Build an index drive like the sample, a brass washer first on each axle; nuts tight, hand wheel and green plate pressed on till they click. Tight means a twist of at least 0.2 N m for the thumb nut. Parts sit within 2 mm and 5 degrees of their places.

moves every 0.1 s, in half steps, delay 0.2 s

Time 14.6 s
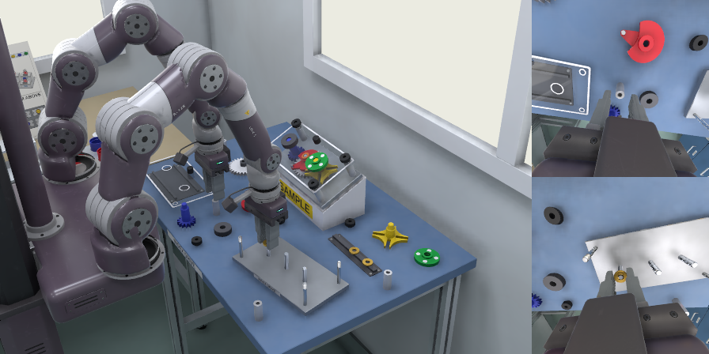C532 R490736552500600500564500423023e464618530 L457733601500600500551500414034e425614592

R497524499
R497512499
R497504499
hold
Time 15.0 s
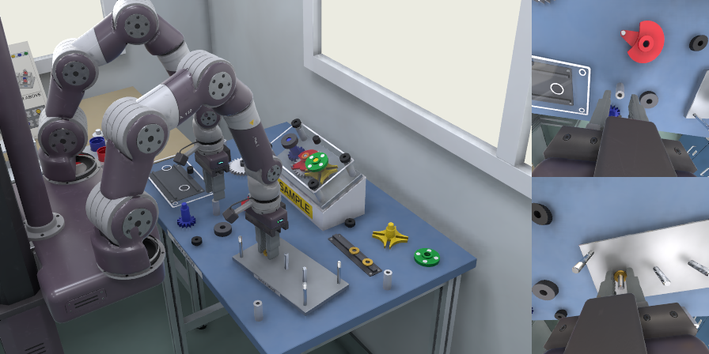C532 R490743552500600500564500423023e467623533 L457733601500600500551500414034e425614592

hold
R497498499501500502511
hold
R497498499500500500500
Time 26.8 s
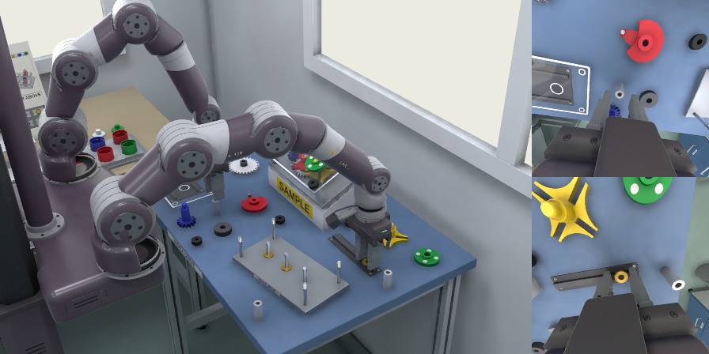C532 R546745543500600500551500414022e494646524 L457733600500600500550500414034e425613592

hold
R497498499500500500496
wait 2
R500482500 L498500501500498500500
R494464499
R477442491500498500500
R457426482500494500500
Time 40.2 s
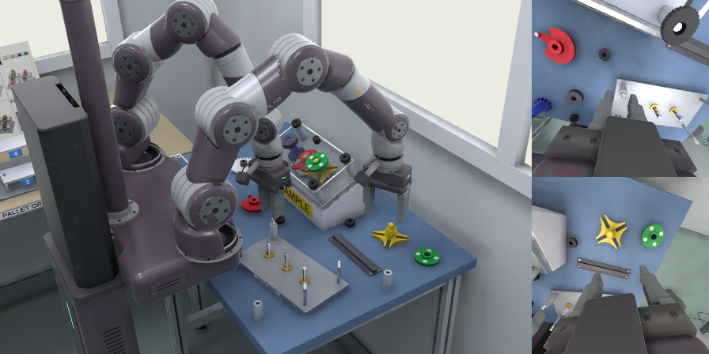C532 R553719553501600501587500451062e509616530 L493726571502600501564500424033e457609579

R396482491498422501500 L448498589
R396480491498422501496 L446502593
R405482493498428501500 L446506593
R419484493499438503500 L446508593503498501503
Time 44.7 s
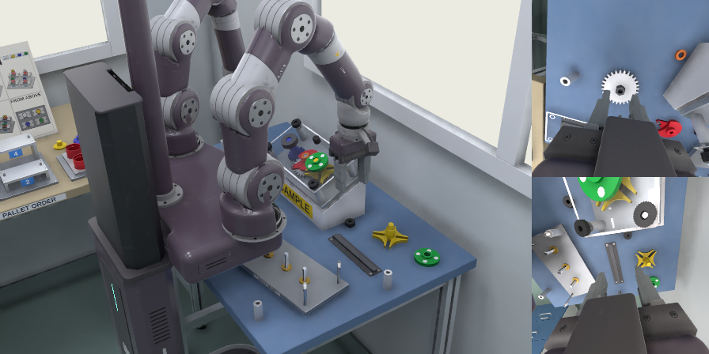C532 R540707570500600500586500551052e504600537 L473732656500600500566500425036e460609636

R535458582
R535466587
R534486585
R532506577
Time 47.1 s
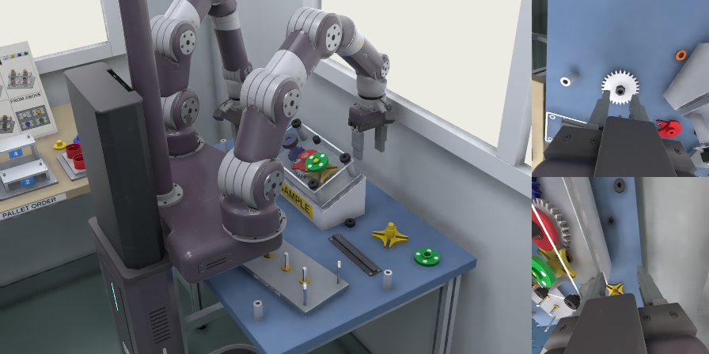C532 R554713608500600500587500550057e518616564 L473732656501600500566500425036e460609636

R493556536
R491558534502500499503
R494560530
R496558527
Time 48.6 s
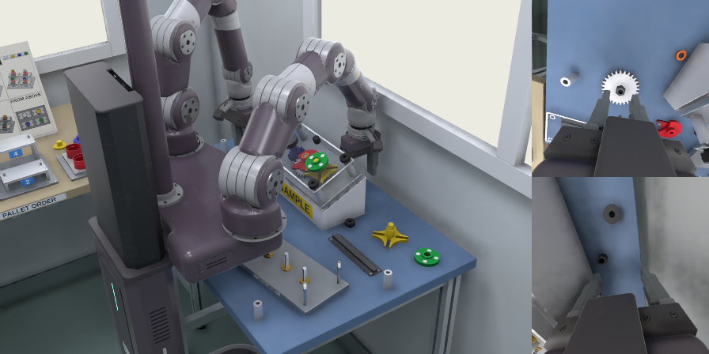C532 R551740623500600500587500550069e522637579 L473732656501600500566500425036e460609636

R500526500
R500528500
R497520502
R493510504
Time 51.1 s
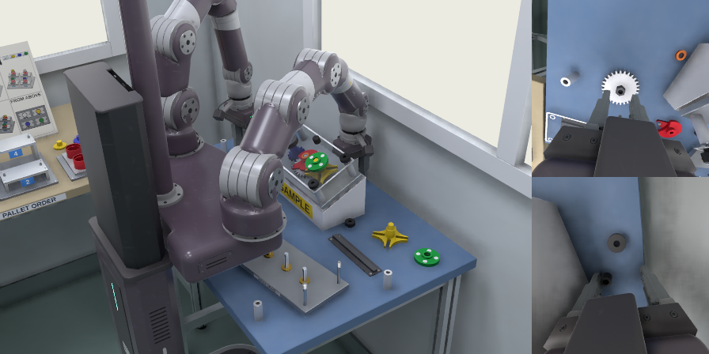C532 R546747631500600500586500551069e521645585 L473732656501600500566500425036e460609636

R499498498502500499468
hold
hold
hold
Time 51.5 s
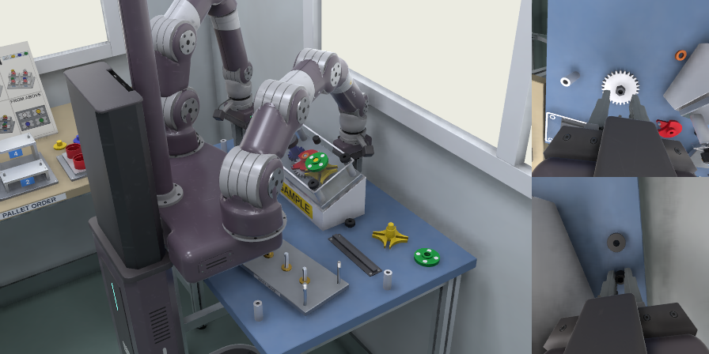C532 R547747631500600501586500551017e521644585 L473732656501600500566500425036e460609636

hold
R501484497
R499468496500502500500
R502454484500508500500
R504444473500516500500
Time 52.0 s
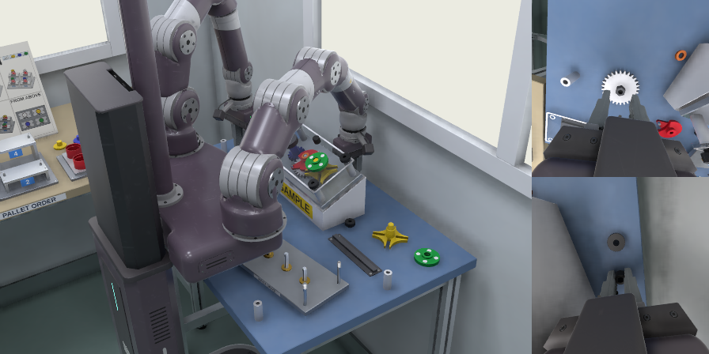C532 R547745631500600501586499551017e521644584 L473732656500600500566500425036e460609636

R506444462498524501500
R508448454498528501500
R509454448498530501500
R510460446498532501500
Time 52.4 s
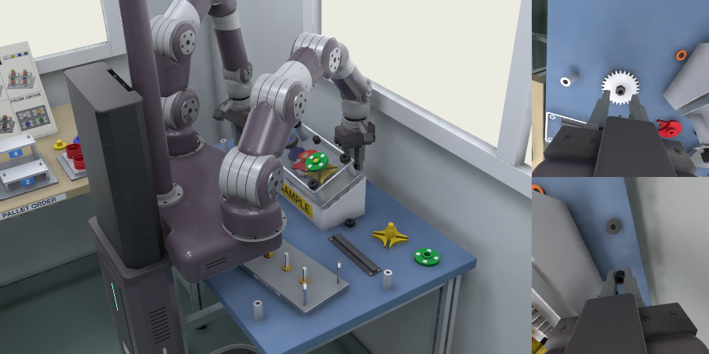C532 R548734625500600501593499538017e520634579 L473732656501600500566500425036e460609636

R510464446498534501500
R510466446498534501500
R510470446500534500500
R510472446500534500500
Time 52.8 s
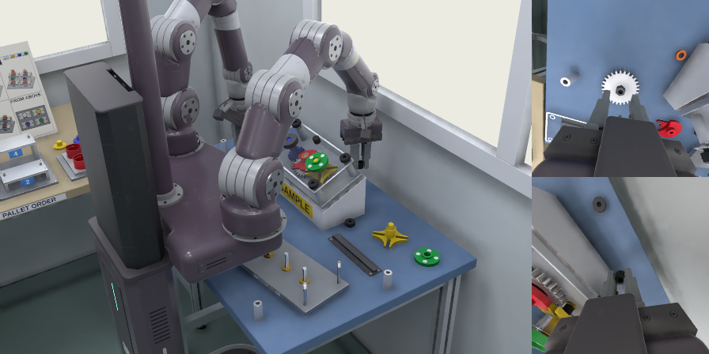C532 R550725614500600501599500514017e520624571 L473732656501600500566500425036e460609636

R510472446498534501500
R510474446498534501500
R510476446498532501500
R508476447498532501500
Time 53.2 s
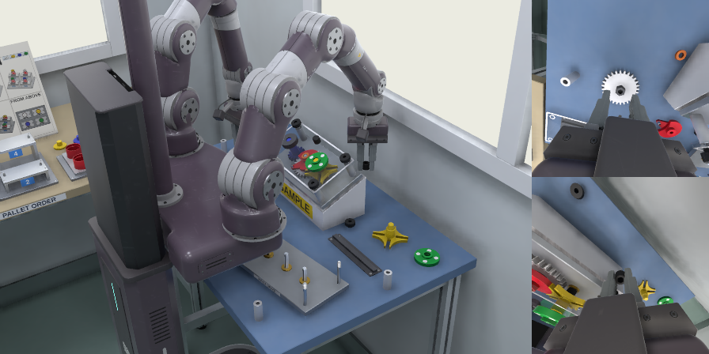C532 R552719603500600501599500488017e519617563 L473732656501600500566500425036e460609636

R508478447499534498500
R510482446499534498500
R510486446498534501500
R510490446498534501500
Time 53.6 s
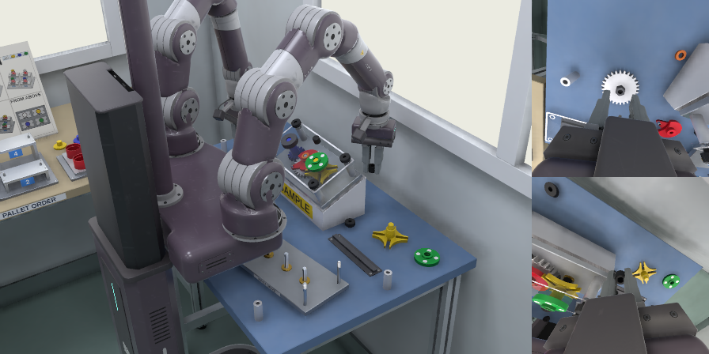C532 R554715591501600501593500464017e518611555 L473732656501600500566500425036e460609636

R509496448500532500500
R509504448500532500500
R510516446498534501500
R509530448498532501500
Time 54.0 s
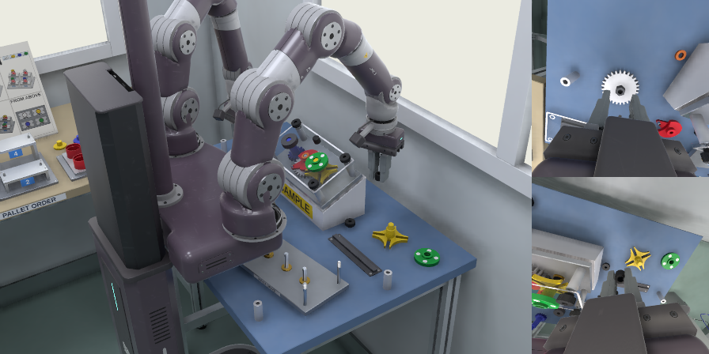C532 R557713580500600501581500441017e517608549 L473732656501600500566500425036e460609636

R507550460499526498500
R506562472499518498500
R502552484
R498532494501502497500
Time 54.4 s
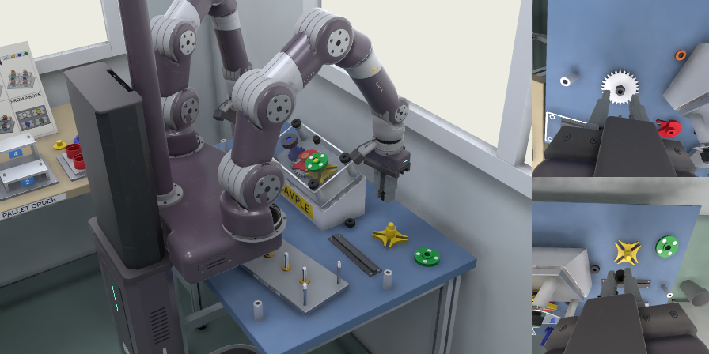C532 R559722570500600500566500425017e521610546 L473732656501600500566500425036e460609636

R498514497
R499502498500500500500
hold
hold
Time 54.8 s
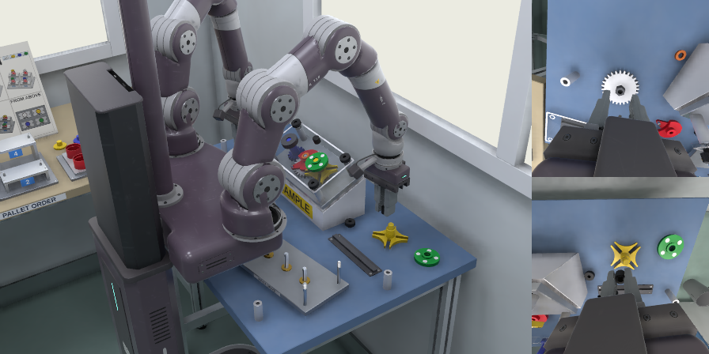C532 R559729569501600500564499423017e525614547 L473732656501600500566500425036e460609636

hold
hold
B497500500
B488498500
R496498498 B476496500
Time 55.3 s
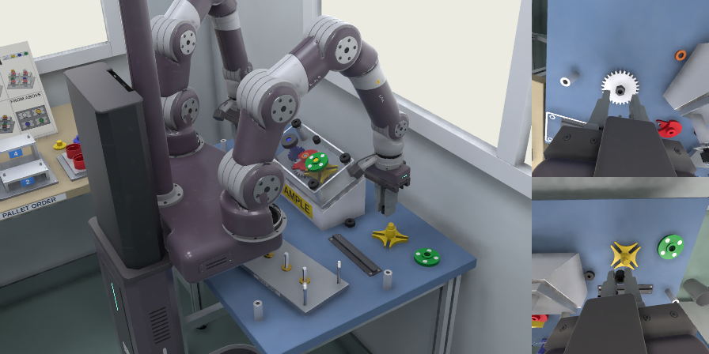C532 R559729569500600500564500423017e525614548 L473732656500600500566500425036e460609636

B464494500
B454493500
R497498495502500499500 B446491500
B442490500
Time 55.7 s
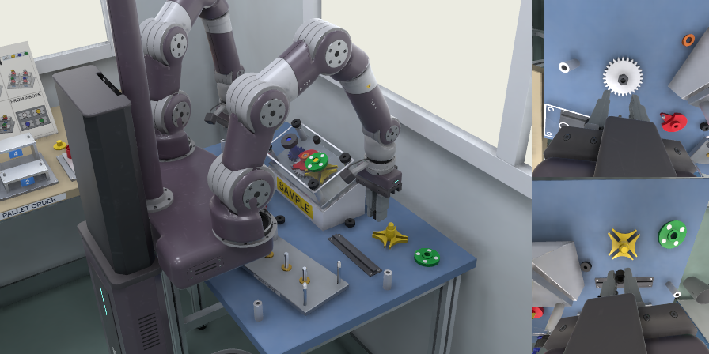C532 R552729563500600499564500423017e517614541 L466732650500600500566500424036e452609629

B440490501
B440491501
B443491500
R498498501 B449492500
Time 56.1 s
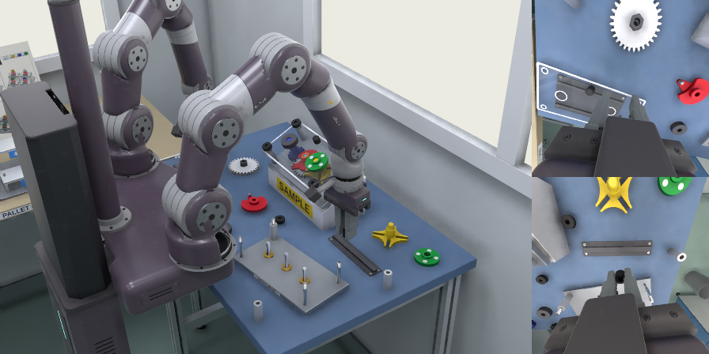C532 R532729546500600500564500424017e498614525 L446732633500600500566500425036e433609613

B457494500
B468495500
B481497500
hold
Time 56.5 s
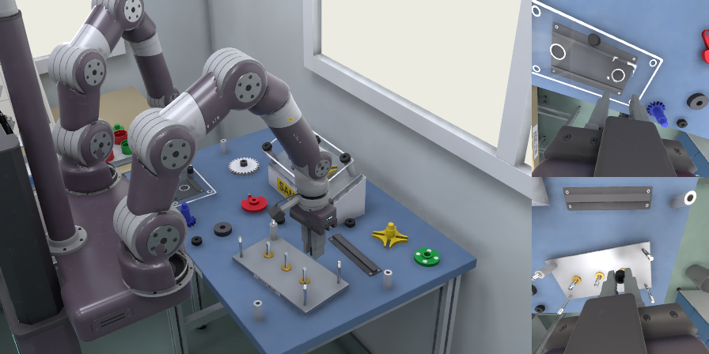C532 R514728532501600500564500424017e480614510 L428732618501600500566500425036e415609599

hold
hold
hold
hold
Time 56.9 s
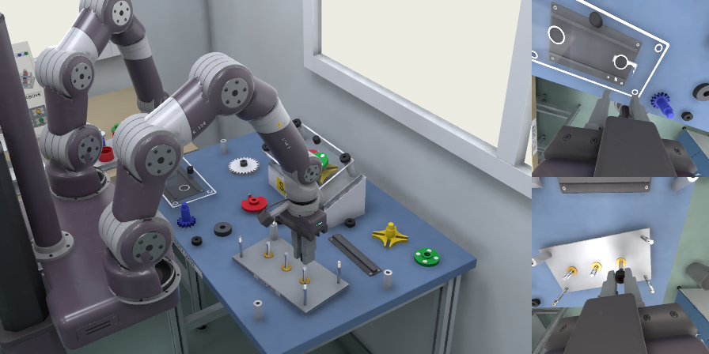C532 R510729529500600500564500424017e477614507 L424732616501600500566500425036e411609596

hold
hold
hold
R502498496 L510498508
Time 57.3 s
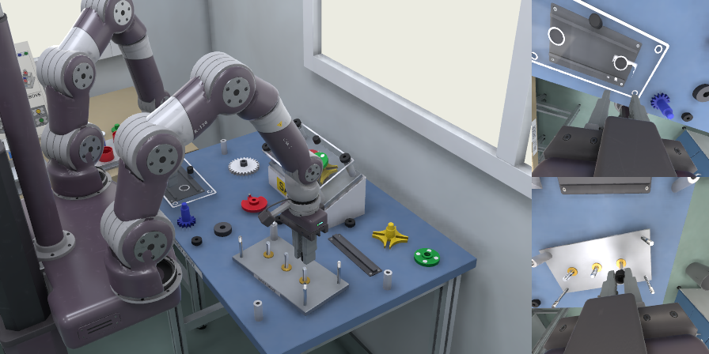C532 R510729529501600500564500424017e477614507 L424732616501600500566500425036e411609596

R504498492500502500500 L525498520
L549500538
L570502552
L580504560
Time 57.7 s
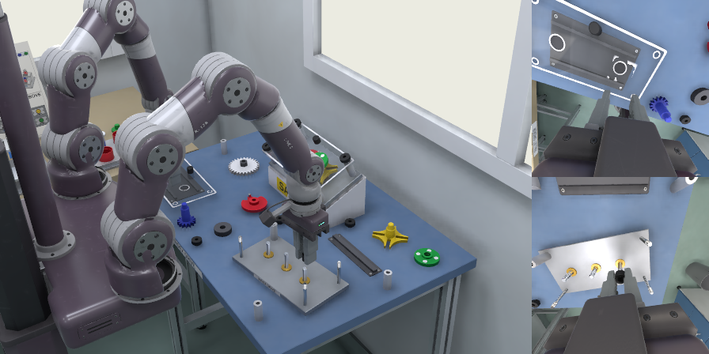C532 R511729528500600500564500423017e477614507 L427732618500600500566500425036e412610597

R499498498 L583504565
L584504567
L586504566
L586504566501502497500
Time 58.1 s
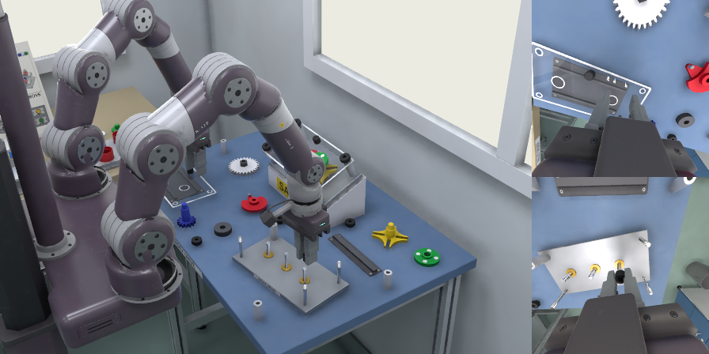C532 R511729528500600500564500423017e477614507 L444733631500600500566500425036e421616603

L585506564
L578510561
L569512555
L549512538
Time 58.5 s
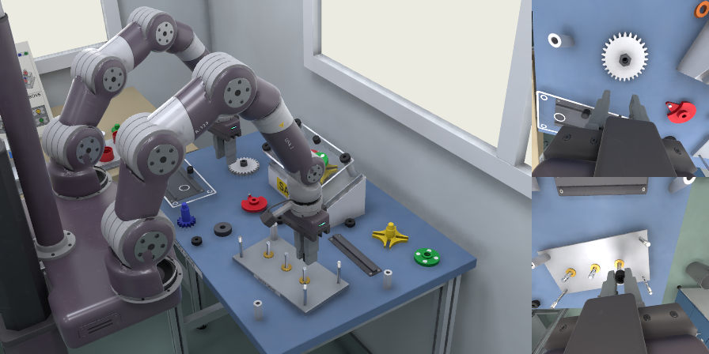C532 R511729528500600500564500423017e477614507 L463735646500600499565500424036e431627610

L528510520
L513504508
hold
L500498500
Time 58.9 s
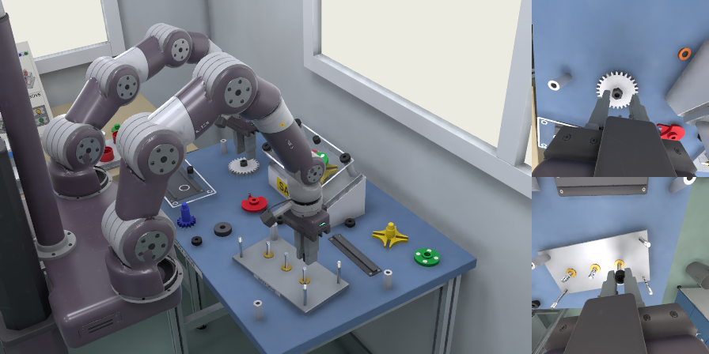C532 R511729528500600500564500423017e477614507 L474738656500600500565500424036e437638614

hold
hold
hold
hold
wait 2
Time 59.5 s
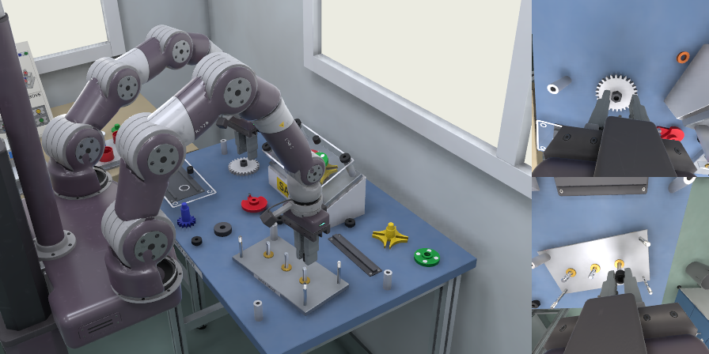C532 R511729528500600500564500423017e477614507 L475738656501600500565500424036e437639615

hold
L498498497
hold
L499496498
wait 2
R494510499 L493504497500504500500
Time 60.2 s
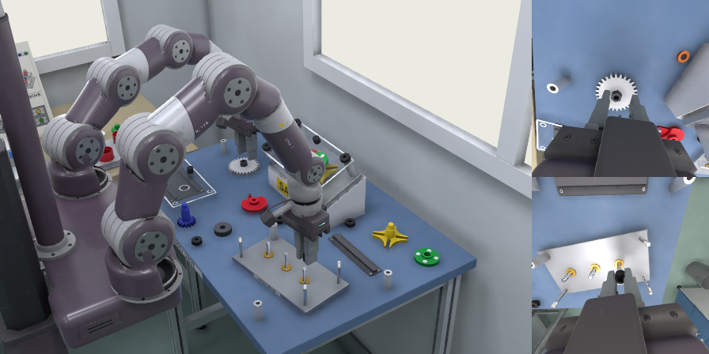C532 R511729528500600500564500423017e477614507 L475738656501600500565500424036e437638614

R491520497501500502500 L488510496500508500500
R493522497 L486520497500508500500
R496522498 L486526497501508502500
R497518499 L491524497
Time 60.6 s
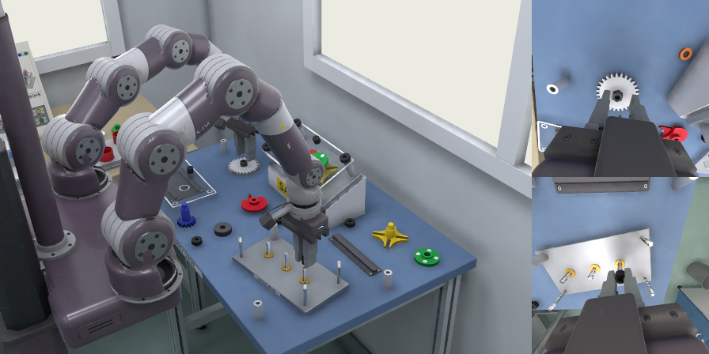C532 R510731528500600500564500423017e478615507 L473740656501600500563500422036e437639615

R499518498 L496518498500502500500
R500524500 L499510498
R500530500
R499530498
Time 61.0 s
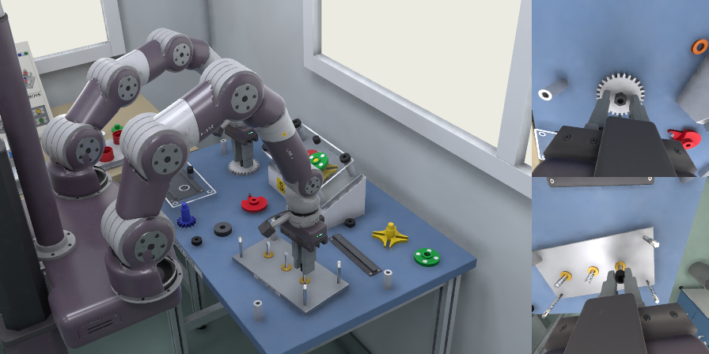C532 R510736528500600500564501423017e480618509 L472745655500600500560500420036e437641616

R501524497
R499512498
hold
L499498498500500500464
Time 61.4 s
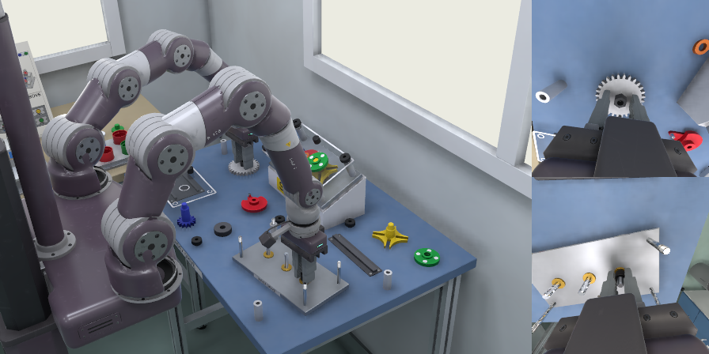C532 R510742528499600500564501423017e483623511 L472746655500600500560500420036e437642616

hold
hold
hold
hold
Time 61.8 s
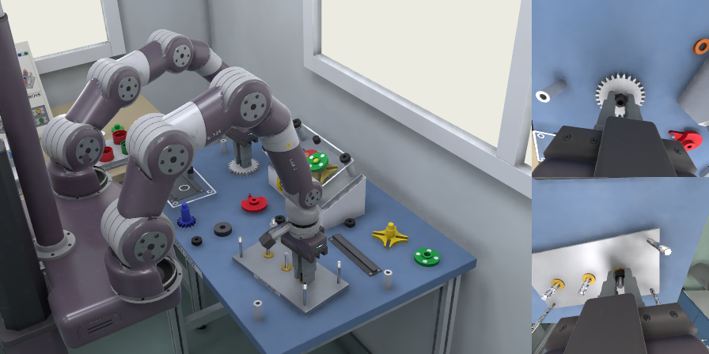C532 R510742528500600500564500423017e483623511 L472745655500600500560500420019e437642616

hold
R499502498500500500512
hold
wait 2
R499492498 L499490498
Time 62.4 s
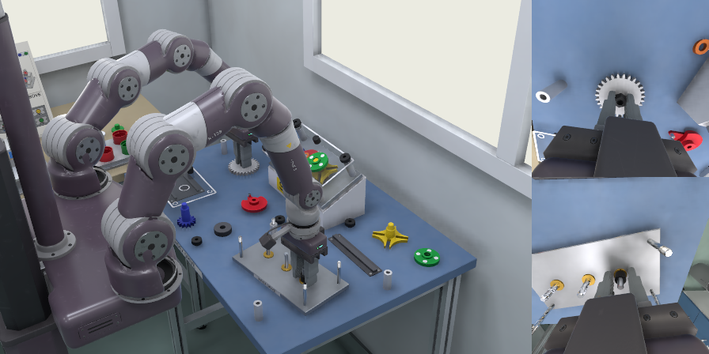C532 R510743528500600500564500423029e483623511 L472745655500600500560500420019e437642616

R499480498 L499478498
R499462498 L498454497
R499448498498500501500 L497426495
R499450496498500504500 L489412490500498500500
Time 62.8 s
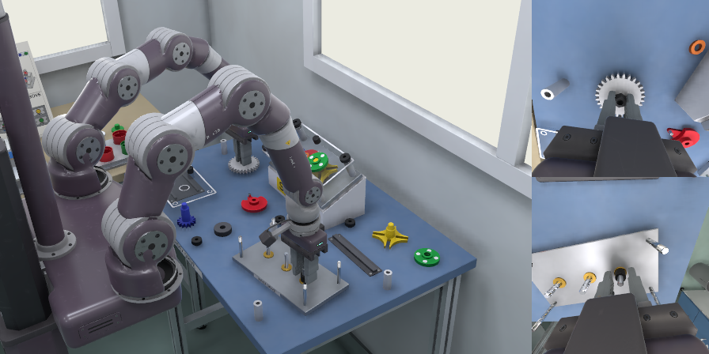C532 R510740528500600500564500423029e482622510 L472742655500600500560500420019e437640615

R501468490496500505500 L474414482500496500500
R511482476498504504503 L459434470500494500500
R525488455498508501500 L447464456498490501500
R538488437500510500507 L451486436498488501500
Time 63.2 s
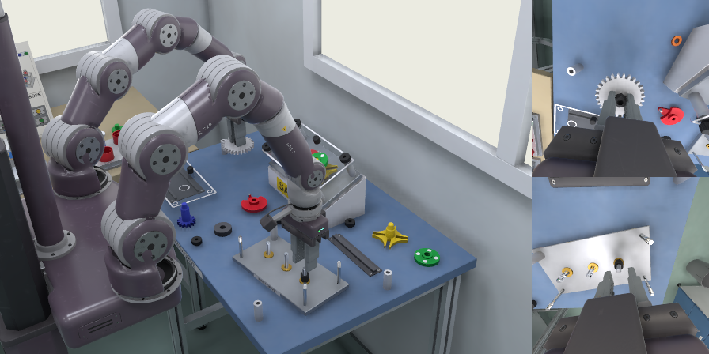C532 R510731527498600498564500423029e478616508 L468725653501600501561500421019e432628611

R548488423501514497500 L473494415498486501500
R550490419501514494500 L498498403498486501500
R546492424501512494500 L521498400498486501500
R537498440501510497503 L532498400498486501500
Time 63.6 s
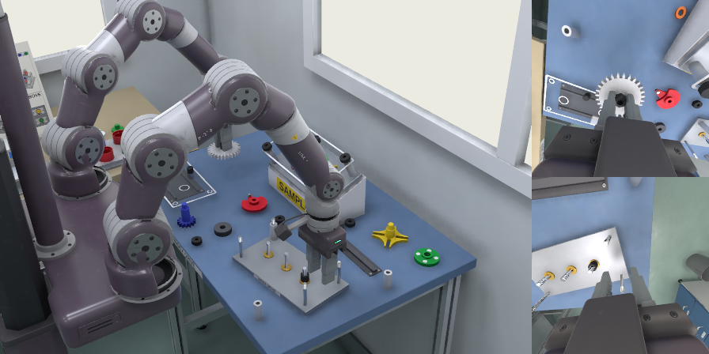C532 R519729513498600499556501417036e482615500 L461722637501600501569500427019e426616602

R524504463499506498500 L538498401498486501500
R511504481499504498500 L538500401497486499500
L538500401497488499500
L538498401497488499500
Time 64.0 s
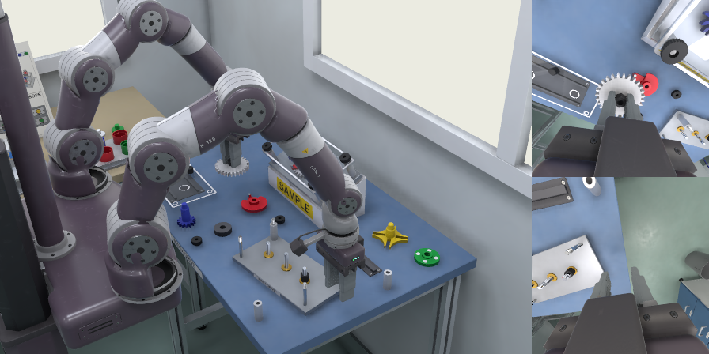C532 R526729502499600500551501414039e485616493 L468722616499600501576501435019e429613591

R497500499 L538498401499486498500
L538498401499486498500
L538498401497488499500
L539500403497488499500
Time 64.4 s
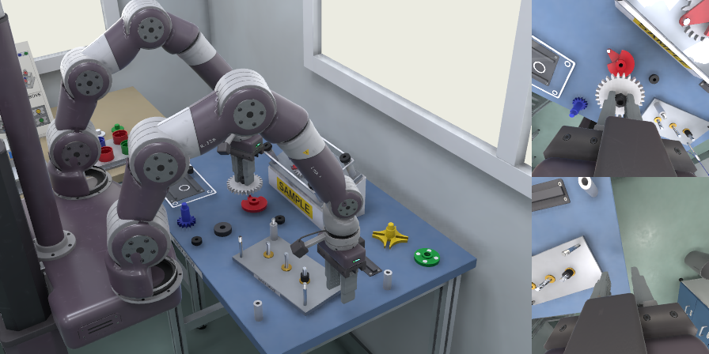C532 R526729501500600500551500414039e486616492 L477722595500600501582501443019e433612580

L539500403497486499500
L538498401497486499500
L538498401499488498500
L538498401499488498500
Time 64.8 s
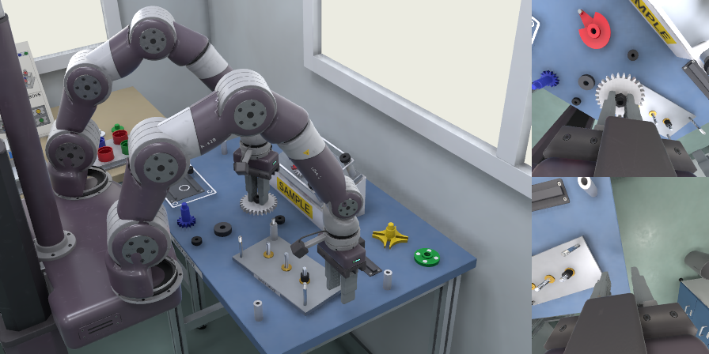C532 R527729501500600500551500414039e486616492 L486722573499600501588501452019e438613569

L538498401497486499500
L537504407497488499500
L533514416499490498500
L523518437498492497500
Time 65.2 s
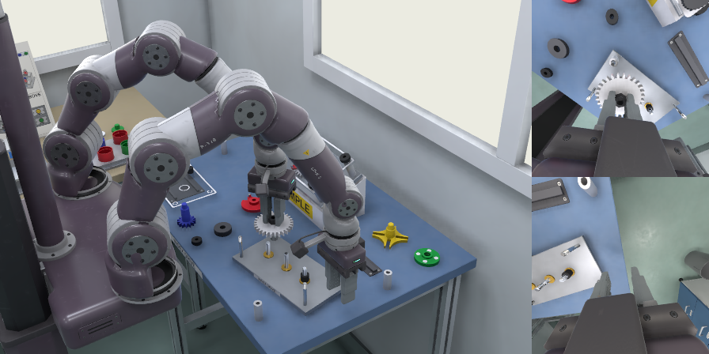C532 R527729501500600500551500414039e486616492 L495722552499600501592502461019e443617558

L510520465
L505516485499498498500
hold
hold
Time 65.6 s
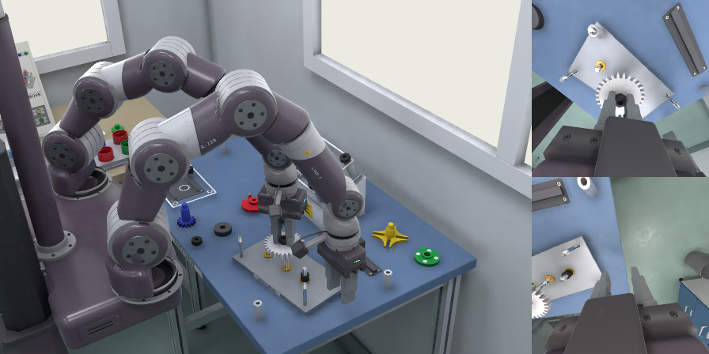C532 R527729501500600500551500414039e486616492 L500726541500600501594500465019e447623550

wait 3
R497496502 L497498502
hold
R497498502
R497498502
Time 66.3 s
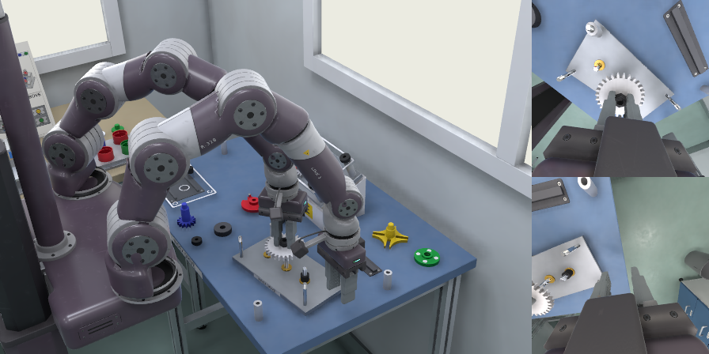C532 R526729501500600500551500414039e485616492 L500727541500600501594500465019e448623550

hold
hold
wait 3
L501508504
L502518506500498500500
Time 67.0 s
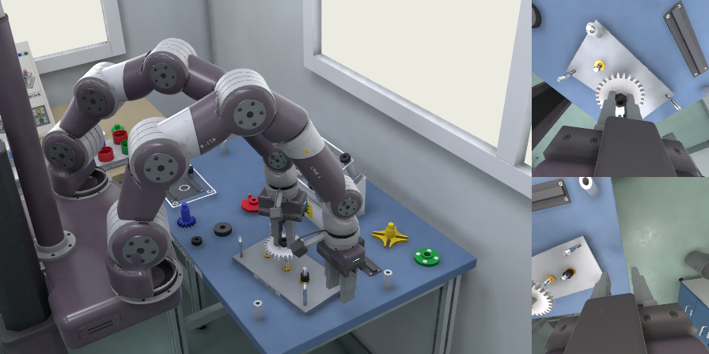C532 R526729502500600500551500414039e485616492 L500727541500600501594500465019e448623550

L501518504
L498516501
L497516499
L498516501
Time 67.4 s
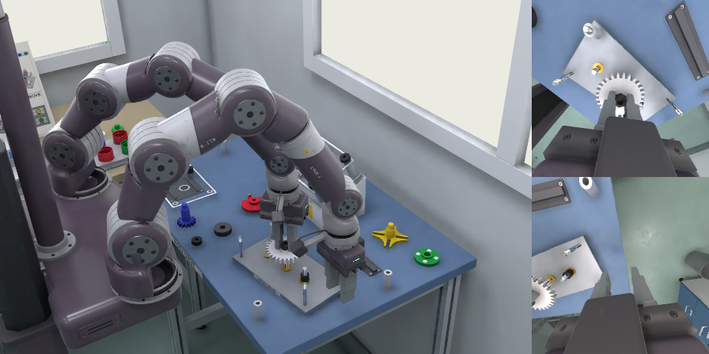C532 R526729502500600500551500414039e485616492 L500730541500600501594500466019e450626550

L498518501
L498520501
L497520499
L497520499
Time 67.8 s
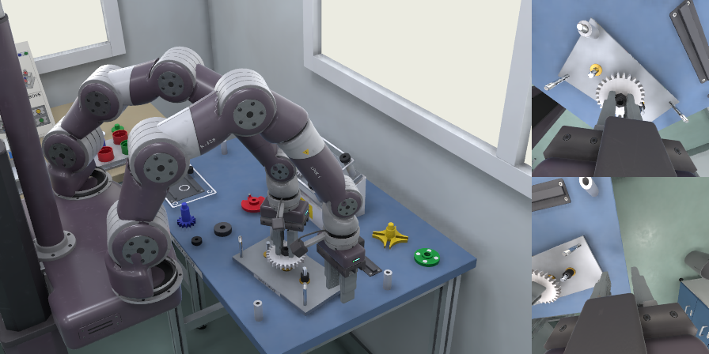C532 R526729502500600500551500414039e485616492 L500735541500600501594500466019e451628550

L498520501
L497516502
L497508502
hold
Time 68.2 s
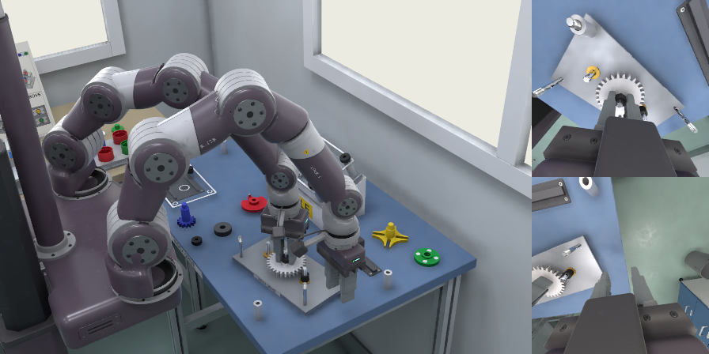C532 R526729502500600500551500414039e485616492 L500740541500600501594500466019e453631549

hold
L497498499500500500511
hold
hold
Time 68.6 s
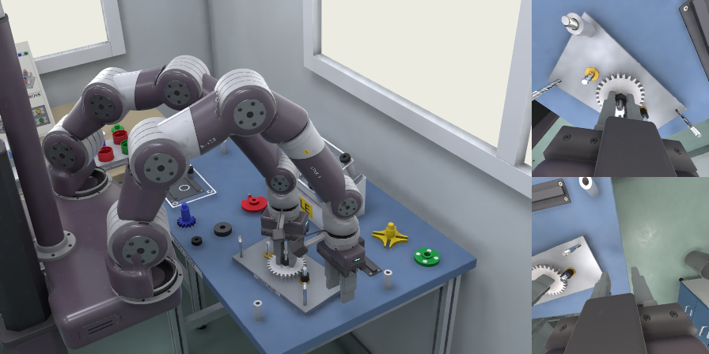C532 R526729502500600500551500414039e485616492 L500741541500600500594500466019e453632549

hold
L498496501
L498484501
R497496502 L497466502
R492488505 L490442511500504500500
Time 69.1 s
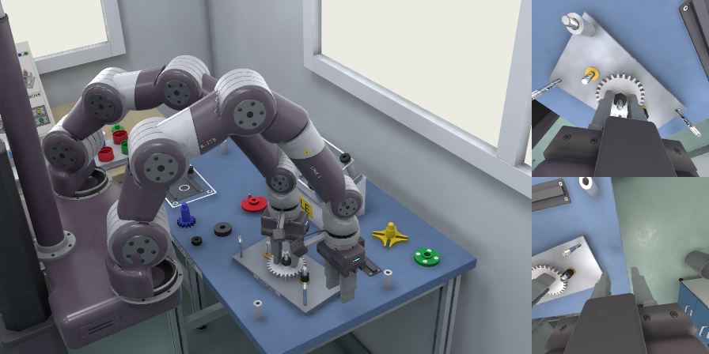C532 R526729502500600500551500414039e485616492 L500740541500600501594500466030e453632549

R483480514 L483428525500510500500
R462476537 L469438551500518500500
R444478556 L457458573500526500503
R432482568 L451476590500530500500
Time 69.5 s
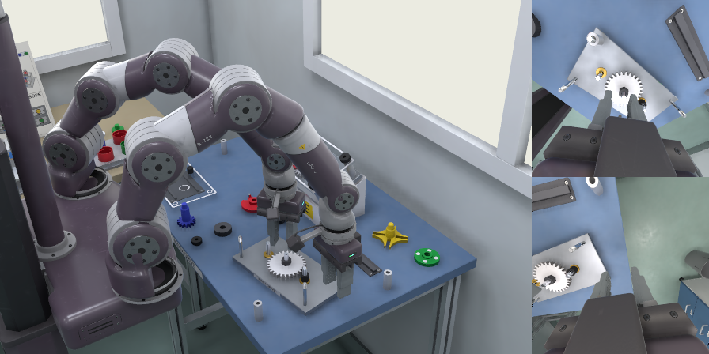C532 R524726504500600500551500414039e483614493 L498728545500600500592500461030e448624552

R428488573 L447488594501534502503
R427492574 L446494596501534502500
R426496573 L447494597503534501500
R424498574 L447494597503534501500
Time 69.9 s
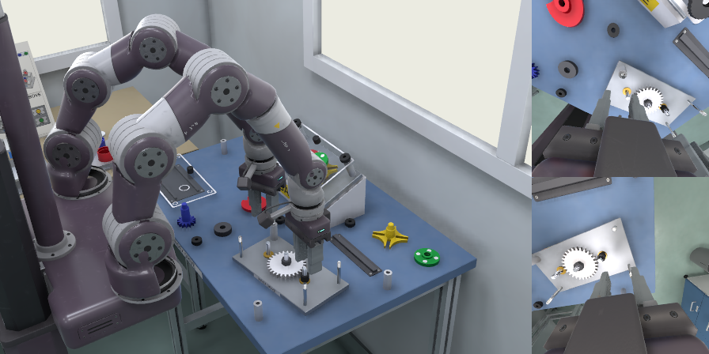C532 R509723519500600499551499414039e474610500 L487723564501600500580499440035e441615562

R424498574 L444494597503534501500
R424498574 L444494597503534501500
R425500575 L446494596501534502504
R425502575 L447494597501534502500
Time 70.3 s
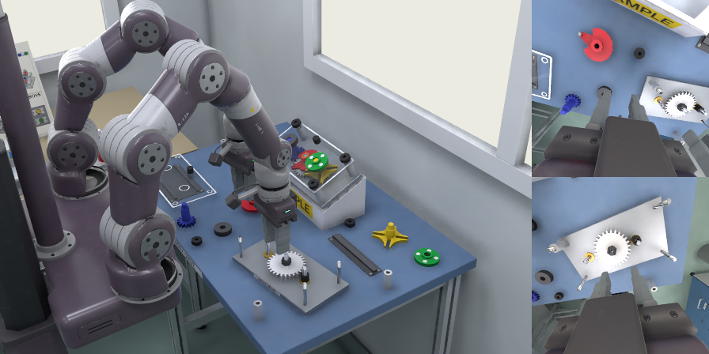C532 R493723535501600499551499414039e465608507 L476722585501600500562499422035e433611573

R425502575 L447494597503534501500
R424502574 L446494596503534501500
R426502573 L446494596504534502500
R427502574 L446494596504534502500
